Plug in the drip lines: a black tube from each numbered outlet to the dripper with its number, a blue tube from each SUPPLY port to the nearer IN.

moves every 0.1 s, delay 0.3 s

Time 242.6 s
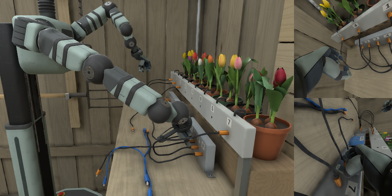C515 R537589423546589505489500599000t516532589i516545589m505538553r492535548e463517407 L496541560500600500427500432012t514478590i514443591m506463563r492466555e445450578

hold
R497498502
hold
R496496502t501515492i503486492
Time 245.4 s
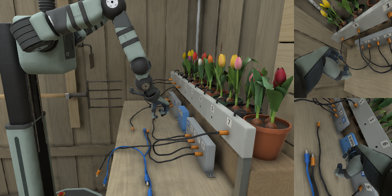C515 R513579466499600502579500562012t514522590i514557591m505536563r492534555e470466447 L497541561500600500427499432012t514478590i514443591m506463563r492466555e445449578

R495504534508517503500
R495505535508517503500e501509507
R494506537508516502500e503514504
R495507535509517501500e505519501
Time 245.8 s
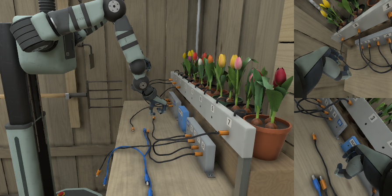C515 R512581481494599513591500541012t514522590i514557591m505536563r492534555e469468453 L497541561500600500427499432012t514478590i514443591m506463563r492466555e445449578

R495508530509517501500e505522502
R496509525508516501500
R496512521508516500500
R496512517507514500500
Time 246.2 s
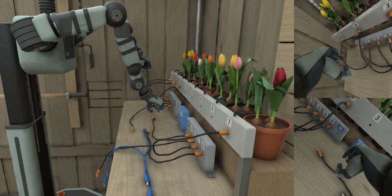C515 R510584497495596527599500517012t514522590i514557591m505536563r492534555e470473456 L496541561500600500427499432012t514478590i514443591m506463563r492466555e445449578

R496510513505510500500e501521505
R498506508503506499500e502517498
R499503503502503499500e503513496
R499501500
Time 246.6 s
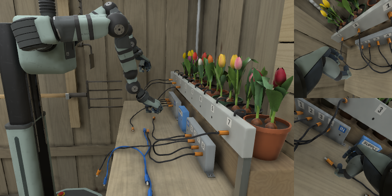C515 R508588507502593538600501493012t514522590i514557591m505536563r492534555e470482459 L497541561500600500427499432012t514478590i514443591m506463563r492466555e445449578

hold
hold
hold
hold
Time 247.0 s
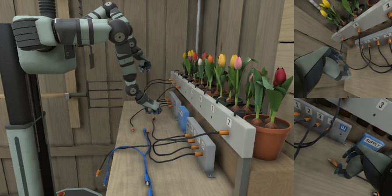C515 R508590510505591541599500487012t514522590i514557591m505536563r492534555e471487458 L497541561499600500427499432012t514478590i514443591m506463563r492466555e445450578

hold
R500500498
hold
hold
hold
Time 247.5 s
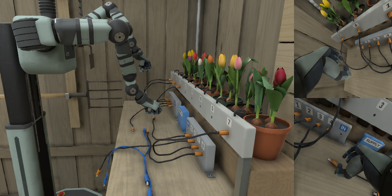C515 R508590510505591541599500488012t514522590i514557591m505536563r492534555e471487458 L497541561500600500427499432012t514478590i514443591m506463563r492466555e445449578

R501506501500502500500
R502513503500503500500
R502515504500503500500
R501514502
R500512501500501500500e499517500
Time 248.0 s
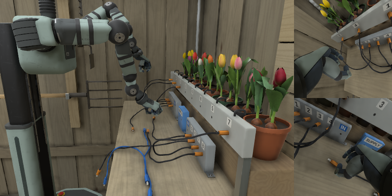C515 R509592510505591540599500487012t514522590i514557591m505536563r492534555e471488458 L496541561500600500427499432012t514478590i514443591m506463563r492466555e445449578

R500510500t500501500i500499500e500515497
R500507499t500504500i500496500e500511497
R499504499e499508501
Ri500496501
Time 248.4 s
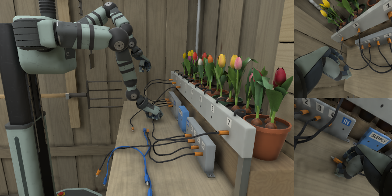C515 R509598511506591540599500484012t514522590i514557591m505536563r492534555e470495460 L497541561500600500427499432012t514478590i514443591m506463563r492466555e445449578

Ri500496501
Rt500502500i501495500
Rt500502500i501495500
Rt500503500i501495500
